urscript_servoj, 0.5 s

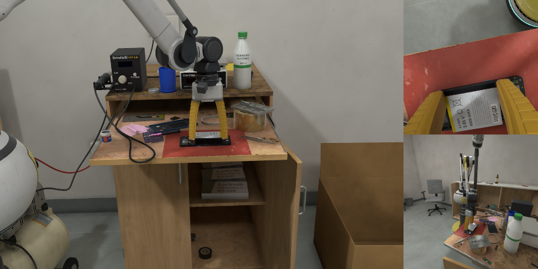R joints 9 62 142 -4 93 126, 650 -113 774, -6 -6 -100, -71 71 0, 76. Torso joints 133. Camera -131 -864 1212, 66 66 -37, 70 -72 -3
servoj([0.1506, 1.0838, 2.4780, -0.0717, 1.6255, 2.2058])
rq_move(80)
set_torso([0.133])

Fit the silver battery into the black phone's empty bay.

servoj([0.1469, 1.1177, 2.4811, -0.0902, 1.6377, 2.1995])
rq_move(45)
